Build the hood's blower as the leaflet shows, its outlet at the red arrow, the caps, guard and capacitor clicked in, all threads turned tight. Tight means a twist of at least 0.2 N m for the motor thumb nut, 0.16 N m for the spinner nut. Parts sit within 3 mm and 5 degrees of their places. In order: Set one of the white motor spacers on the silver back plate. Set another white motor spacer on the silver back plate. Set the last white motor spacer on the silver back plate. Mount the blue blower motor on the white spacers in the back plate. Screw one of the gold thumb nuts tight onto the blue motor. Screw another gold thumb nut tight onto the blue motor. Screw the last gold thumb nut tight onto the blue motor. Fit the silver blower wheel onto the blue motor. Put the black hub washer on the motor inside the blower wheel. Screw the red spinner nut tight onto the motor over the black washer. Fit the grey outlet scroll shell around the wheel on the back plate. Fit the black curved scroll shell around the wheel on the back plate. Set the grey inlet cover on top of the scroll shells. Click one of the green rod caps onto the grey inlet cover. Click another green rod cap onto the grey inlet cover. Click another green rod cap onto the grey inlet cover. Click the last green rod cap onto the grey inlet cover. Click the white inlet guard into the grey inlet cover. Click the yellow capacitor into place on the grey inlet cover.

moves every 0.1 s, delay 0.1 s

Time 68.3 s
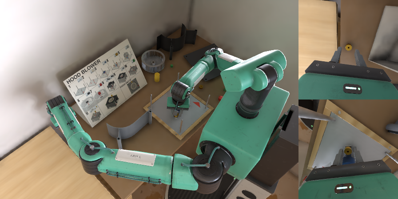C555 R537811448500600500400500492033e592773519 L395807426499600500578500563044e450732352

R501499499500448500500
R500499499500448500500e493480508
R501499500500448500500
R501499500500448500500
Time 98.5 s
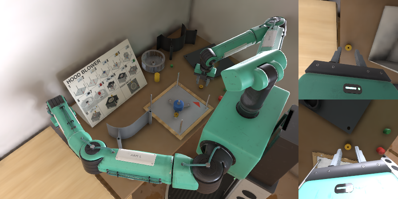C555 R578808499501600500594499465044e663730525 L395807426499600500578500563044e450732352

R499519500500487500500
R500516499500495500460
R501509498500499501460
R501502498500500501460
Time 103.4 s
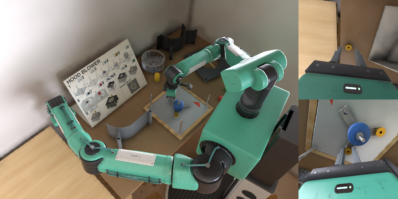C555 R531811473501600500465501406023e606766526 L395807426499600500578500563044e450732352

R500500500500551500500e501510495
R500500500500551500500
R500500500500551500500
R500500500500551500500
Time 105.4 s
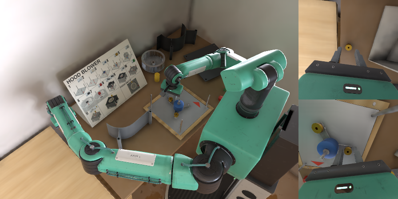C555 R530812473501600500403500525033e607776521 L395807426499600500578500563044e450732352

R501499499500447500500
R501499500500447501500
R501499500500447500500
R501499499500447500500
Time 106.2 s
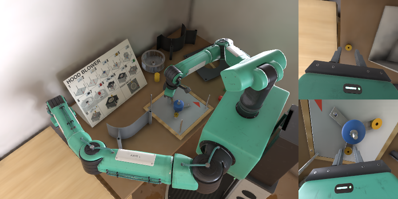C555 R531812473501600501470501405033e605766526 L395807426499600500578500563044e450732352

R501499500500447501500
R500499499500447500500
R500499499500447500500
R501499499500447500500e496486505
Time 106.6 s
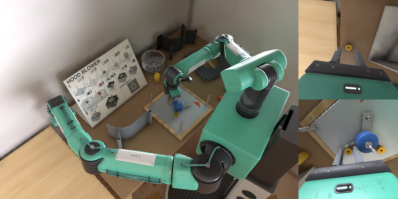C555 R530812473500600501548501412033e604761528 L395807426499600500578500563044e450732352

R501499500500448500500
R500499500500447500500
R501499499500447500500
R501499499500447500500
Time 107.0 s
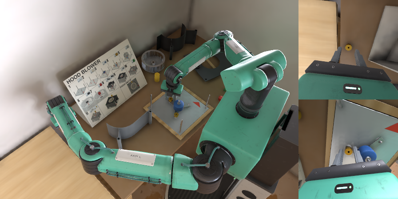C555 R530812473500600501597500474033e603755530 L395807426499600500578500563044e450732352

R501499499500447500500
R501499499500448500500
R500499500500447500500
R501499500500447500500
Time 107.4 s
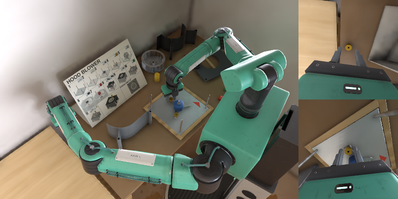C555 R531812473500600500586500552033e602751531 L395807426499600500578500563044e450732352

R501499499500447500500
R501499499500447500500e495488502
R501499500500447500500
R500499500500447500500
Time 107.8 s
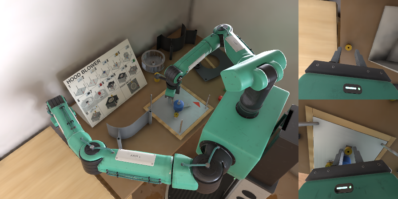C555 R531812473500600500522500598033e601747532 L395807426499600500578500563044e450732352

R500499499500451500467
R501499499500470500500
R501499499500490500500
hold
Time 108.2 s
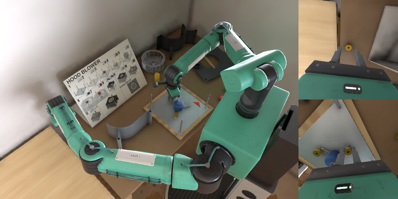C555 R531812473501600500465500594024e600744533 L395807426499600500578500563044e450732352

R501499500500504500500
R501499500500523500500
R501499500501543500500
R501499499500552500500
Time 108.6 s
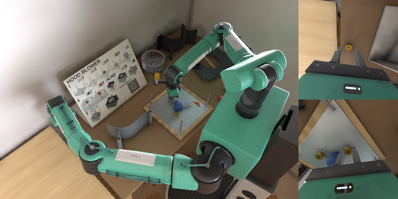C555 R531812473500600500488500599024e600745532 L395807426499600500578500563044e450732352

R501499499500554500500
R501499499500554500500
R501499499500553500500e501507498
R501499499500554500500
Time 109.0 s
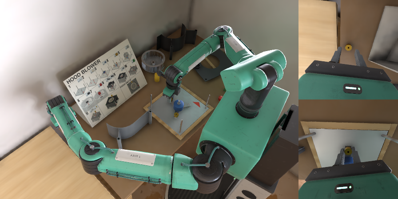C555 R531812473500600500572500570024e602750531 L395807426499600500578500563044e450732352

R501499499500554500500
R501499499500553500500
R500499499500553500500
R500499499500554500500
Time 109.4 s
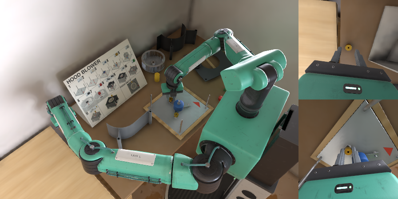C555 R531812473500600501600500506024e603753531 L395807426499600500578500563044e450732352

R500498499500554500500
R500498499500554500500e500508497
R500498499500553500500
R500498499500553500500
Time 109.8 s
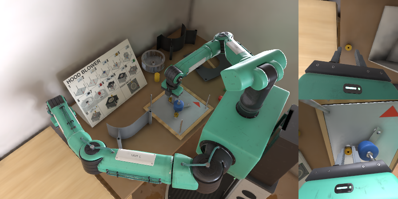C555 R531812473500600501572501431024e604757529 L395807426499600500578500563044e450732352

R500498499499554500500
R500498499499554500500
R500498499500554500500
R500498500500554500500
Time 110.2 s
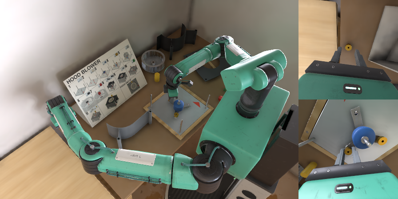C555 R531812473501600501499501400024e605762527 L395807426499600500578500563044e450732352

R500498500500554500500e500509496
R500498500500554500500
R500498500500553500500
R500498500500554500500
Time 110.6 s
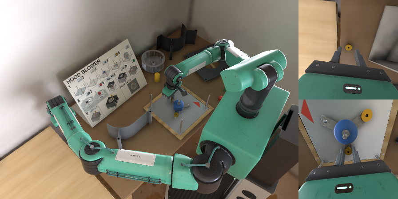C555 R531812473501600500427501432024e606767525 L395807426499600500578500563044e450732352

R500498500500554500500
R500498500500554500500
R500498500500554500500
R500498500500554500500
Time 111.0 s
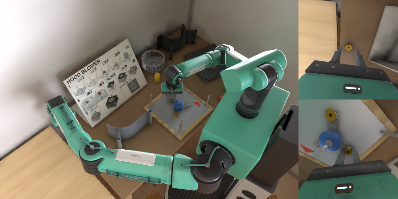C555 R531812473501600500400501507024e607774522 L395807426499600500578500563044e450732352

R500498500500550500500
R500498500500531500500
R501498500500511500500
hold
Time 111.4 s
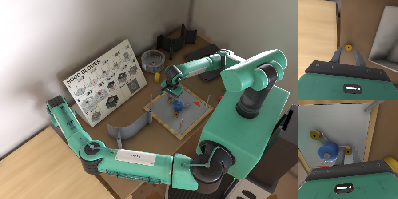C555 R531812473500600500421500561024e608780518 L395807426499600500578500563044e450732352

hold
R501498500500499500510
R501498500500499500509
R501499499500496500500
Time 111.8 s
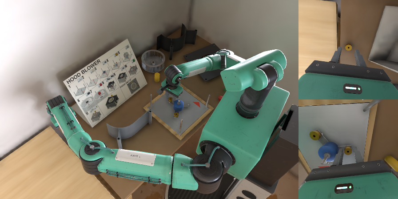C555 R531812473500600500421500561034e608780518 L395807426499600500578500563044e450732352

R501500499500477500500
R501499499500457500500e496484510
R500499500500448500500
R501499500500446500500
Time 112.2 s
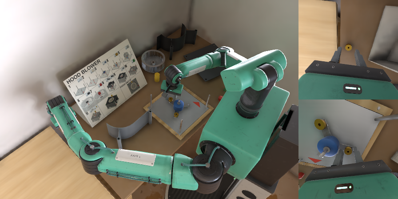C555 R531812473501600500402500522033e607776521 L395807426499600500578500563044e450732352

R501499499500446500500
R501499499500447500500
R501499499500447501500
R501499500500446501500
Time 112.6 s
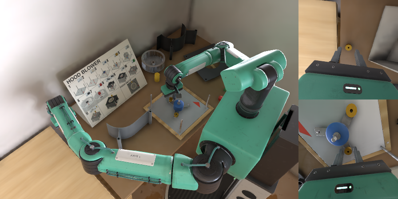C555 R531812473501600501423501436033e606768525 L395807426499600500578500563044e450732352

R500499499500446500500
R500499499500447500500
R500499499500447500500
R501499500500446500500
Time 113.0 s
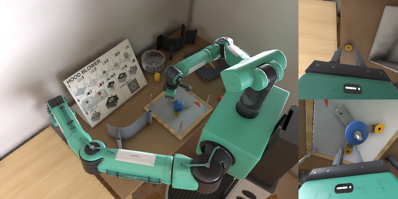C555 R530812473501600501484501401033e605764527 L395807426499600500578500563044e450732352

R501499500500446500500
R501499499500446500500e497486505
R501499499499447500500
R501499500500446500500
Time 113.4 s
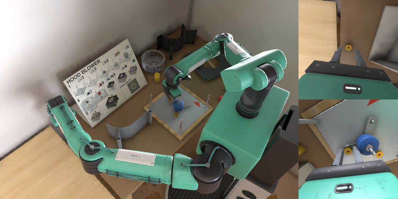C555 R531812473501600501569500428033e604757529 L395807426499600500578500563044e450732352

R500500499500446501500
R501500499500447500500
R501499499500447500500
R501499499500446500500
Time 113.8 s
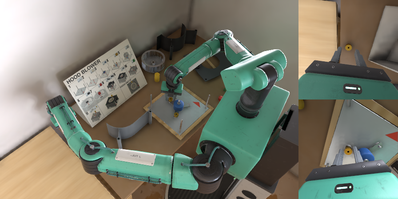C555 R531812473500600501600500501033e603753530 L395807426499600500578500563044e450732352

R501499500500446500500
R500499500500447500500
R500499500500447500500
R501499499500446500500e495489502
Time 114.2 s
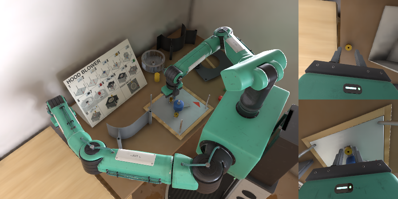C555 R530812473500600501568500573033e602750531 L395807426499600500578500563044e450732352

R501499499500446500500
R501499499500447500500
R501499499500446500500
R501499500500450500467
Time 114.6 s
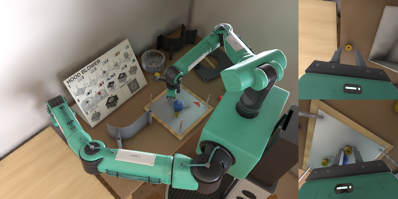C555 R531812473500600500503500600033e601746532 L395807426499600500578500563044e450732352

R501499500500469500500
hold
hold
R500499499500504500500
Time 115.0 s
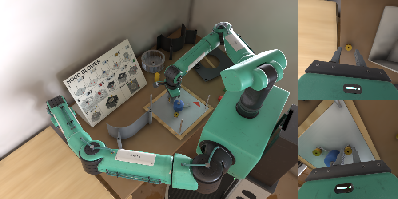C555 R531812473500600500466500594024e600744532 L395807426499600500578500563044e450732352

R500499499500522500500
R500499499500543500500
R500499499500552500500e501506499
R500499499500554500500
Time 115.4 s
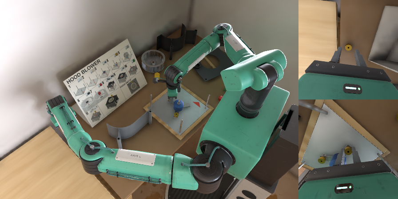C555 R531812473500600500509500600024e601746532 L395807426499600500578500563044e450732352

R500499499500554500500
R500499499500554500500
R500499499500554500500
R500499499500553500500
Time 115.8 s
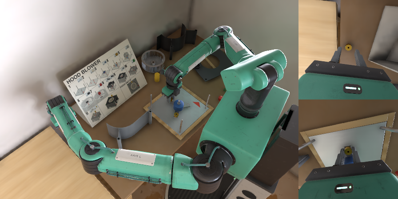C555 R531812473500600500585500553024e602751531 L395807426499600500578500563044e450732352

R500499499500553500500
R500499499500554500500
R500499499500554500500e501508498
R500499499500554500500
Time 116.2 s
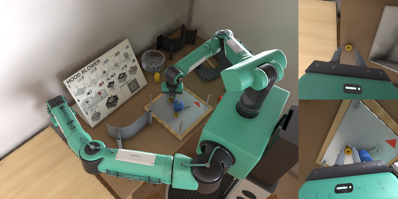C555 R531812473500600500599500485024e603754530 L395807426499600500578500563044e450732352

R500499499500554500500
R500499499500554500500
R500499499500554500500
R500498499500554500500
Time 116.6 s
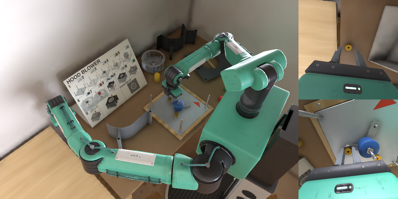C555 R531812473500600501548501412024e604760528 L395807426499600500578500563044e450732352

R500498499500554500500
R500498499499554500500
R500498499499553500500e501509496
R500498499500553500500
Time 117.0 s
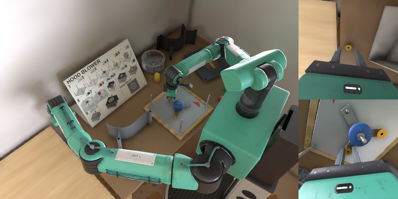C555 R531812473500600501478501402024e605764527 L395807426499600500578500563044e450732352

R500498499500554500500
R500498499500554500500
R500498499500553500500
R500498499500554500500
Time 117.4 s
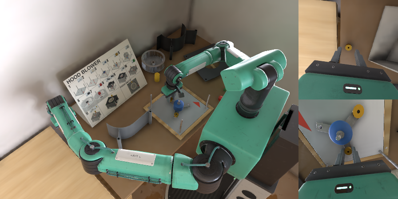C555 R531812473500600501414501449024e606769525 L395807426499600500578500563044e450732352

R500498499500554500500
R500498499500554500500e501512494
R500498500499554500500
R500498500499550500500
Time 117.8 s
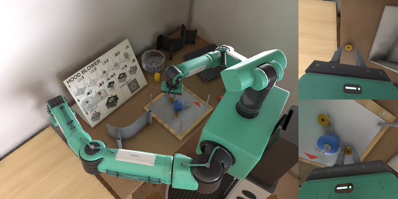C555 R531812473500600501404500528024e607775521 L395807426499600500578500563044e450732352

R500498500500531500500
R500498500500511500500
hold
hold
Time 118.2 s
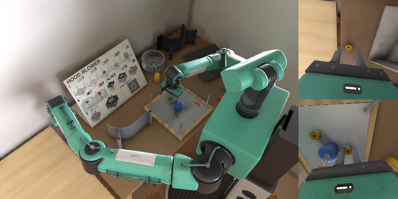C555 R531812473500600500421500562024e608779519 L395807426499600500578500563044e450732352

R500498500500500500510
hold
hold
R501499499
R501499499500487500500
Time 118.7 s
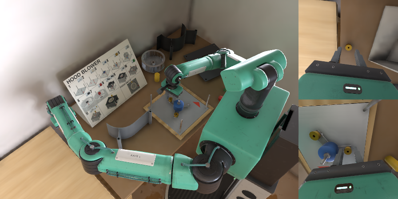C555 R530812473500600500421500562034e608779519 L395807426499600500578500563044e450732352

R501500499500466500500
R501500499501451500500
R501499499501447500500
R501499499500447500500
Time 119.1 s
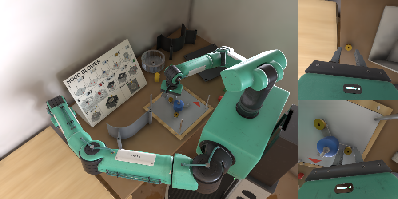C555 R530812473501600501401500512034e607773522 L395807426499600500578500563044e450732352

R501499500500446500500
R501499500500446500500
R501499499500447500500
R501499499500446500500
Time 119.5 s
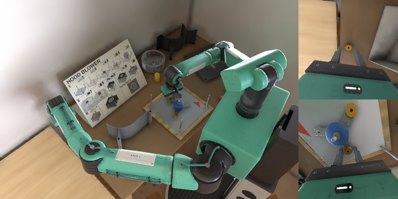C555 R531812473501600501417501444034e606769525 L395807426499600500578500563044e450732352

R501499499500446500500
R501499499499447500500
R501499500499447500500
R500499500500446501500e497486505
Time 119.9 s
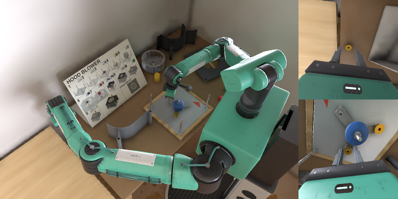C555 R531812473501600501494501400034e605762527 L395807426499600500578500563044e450732352

R500499499500446501500
R501499499500447500500
R501499500500446500500
R501499499500446500500
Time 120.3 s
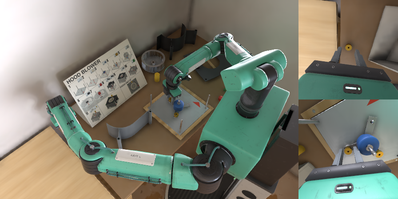C555 R531812473501600501561500421034e604758529 L395807426499600500578500563044e450732352

R501499499500447500500
R500499499500447500500
R500500499500446500500
R501499500500446500500
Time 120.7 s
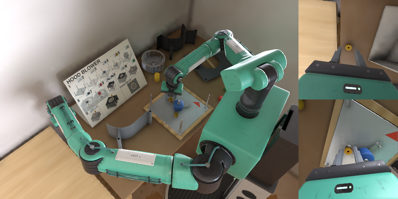C555 R530812473500600501600500501034e602753530 L395807426499600500578500563044e450732352

R501499500500447500500e497489503
R501499499500447500500
R501499499500446500500
R500499499500446500500
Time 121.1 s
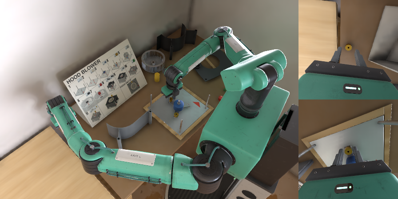C555 R531812473500600501568499573034e601749532 L395807426499600500578500563044e450732352

R501500500500447500500
R501499500500446500500
R501499499500446500500e495488502
R500499499500458500466
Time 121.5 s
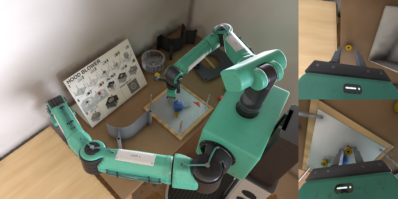C555 R531812473500600500493500600034e600744532 L395807426499600500578500563044e450732352

R500499499500481500500
R501499499500496500500
hold
R501499499500512500500
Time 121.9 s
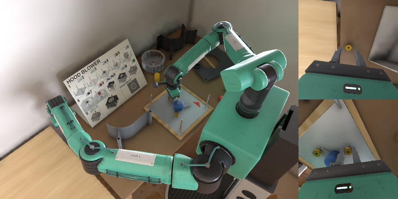C555 R530812473500600500466500594023e600743533 L395807426499600500578500563044e450732352

R501499499500534500500
R501499499500549500500
R501499499500553500500
R501499499500553500500
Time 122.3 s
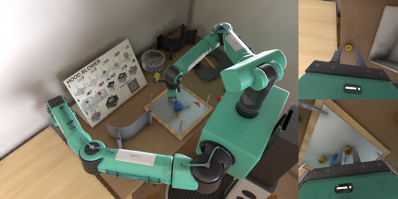C555 R530812473500600500519500598023e601747532 L395807426499600500578500563044e450732352

R501499499500554500500
R501499499500554500500
R501499499500554500500
R501499499500554500500e501507498
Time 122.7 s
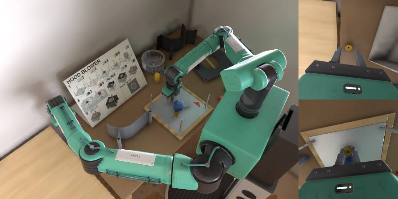C555 R531812474500600501579500562023e602750531 L395807426499600500578500563044e450732352

R501499499500554500500
R501499499500554500500
R500499499500553500500
R500499499500554500500
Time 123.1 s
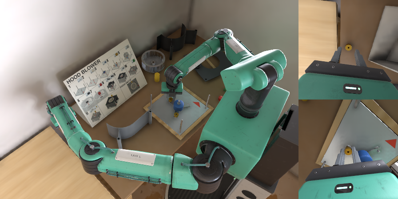C555 R531812474500600501599500485023e603754530 L395807426499600500578500563044e450732352

R500499499500554500500
R500499499500554500500
R500499499500554500500e501509497
R500499499500554500500
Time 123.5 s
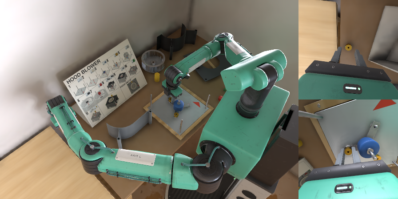C555 R531812473501600501557500417023e604759529 L395807426499600500578500563044e450732352

R500499499500554500500
R500499499500554500500
R500499499500553500500
R500499500500554501500
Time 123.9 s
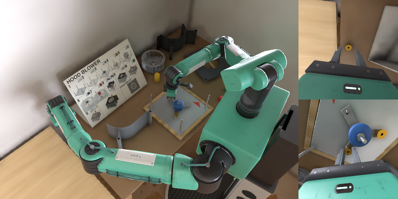C555 R531812473501600501478501402023e605764527 L395807426499600500578500563044e450732352

R500499500500554500500
R500499500500554500500e501511495
R500498500500554500500
R500498500500554500500
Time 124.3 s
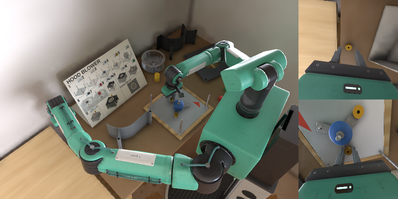C555 R531812473501600500414501449023e606769524 L395807426499600500578500563044e450732352

R500498500500554500500
R500498500500554500500
R500498500500554500500
R500498500500542500500
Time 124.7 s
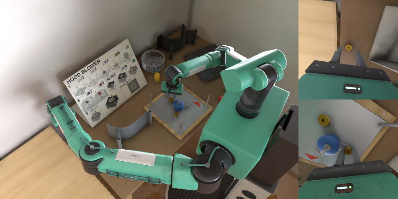C555 R531812473500600500407500538023e608777520 L395807426499600500578500563044e450732352

R501498500500520500500
hold
hold
R501498500500499500510
